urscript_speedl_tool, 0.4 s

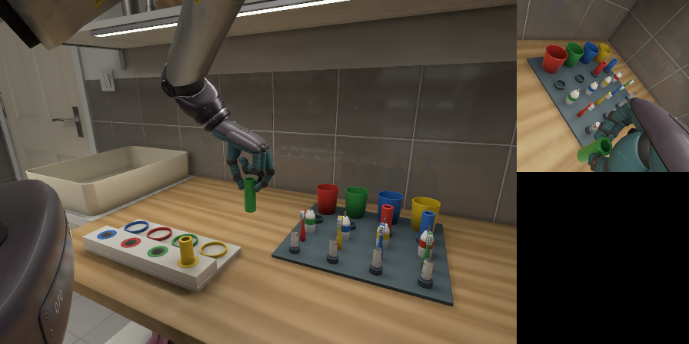R -22 198 568, 1 100 0, 100 -1 -5, 17, tips 16 30 124, 21 61 126, 5 61 125, -10 40 66, -21 39 59. Base. Camera 351, -1 29 96, 100 3 0

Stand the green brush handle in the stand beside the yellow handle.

speedl(in_tool([-0.081, -0.218, 0.006, 0.00, 0.00, 0.00]), a=5)
rq_move(249)
set_thumb([0.000, 0.000, 0.000])
set_index([0.000, 0.000, 0.000])
set_middle([0.000, 0.000, 0.000])
set_ring([0.000, 0.000, 0.000])
set_little([0.000, 0.000, 0.000])
set_base([0.000, 0.000, 0.000])
